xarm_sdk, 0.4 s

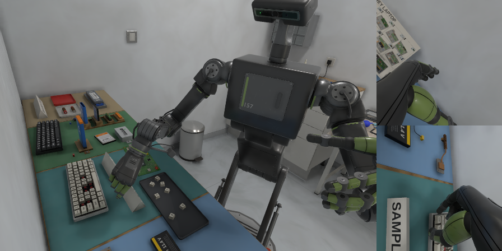R 507 -297 71, 14 -41 -90, 89 44 -6, 18, tips 15 24 125, 15 70 126, 6 43 74, -10 40 66, -22 39 60. L 524 201 433, 33 -93 -17, -92 -35 14, 96, tips 15 12 123, 21 -106 124, 4 -106 125, -13 -107 122, -28 -104 102. Base. Camera 895 165 633, -77 -45 -46, -54 84 8
right.set_servo_cartesian([507.2, -297.4, 71.3, -176.2, 25.5, 118.1])
right.set_gripper_position(159)
right.move_thumb(15.0, 23.7, 124.7)
right.move_index(14.9, 70.3, 125.8)
right.move_middle(6.5, 43.1, 73.8)
right.move_ring(-10.2, 39.8, 66.2)
right.move_little(-21.6, 39.0, 59.5)
left.set_servo_cartesian([524.1, 200.5, 433.1, 140.1, -77.0, -29.8])
left.set_gripper_position(850)
left.move_thumb(15.0, 12.0, 123.1)
left.move_index(21.1, -105.6, 124.2)
left.move_middle(4.0, -106.2, 125.3)
left.move_ring(-12.6, -106.9, 121.5)
left.move_little(-28.1, -104.4, 102.2)
base.move(0.0, 0.0, 0.0)

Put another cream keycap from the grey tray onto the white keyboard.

right.set_servo_cartesian([477.2, -215.1, 63.4, -178.8, 24.9, 153.3])
right.set_gripper_position(155)
right.move_thumb(15.0, 23.8, 124.7)
right.move_index(14.7, 69.8, 125.7)
right.move_middle(6.4, 43.1, 73.9)
right.move_ring(-10.2, 39.8, 66.4)
right.move_little(-20.9, 39.5, 59.1)
left.set_servo_cartesian([524.0, 200.6, 433.1, 140.0, -77.1, -29.7])
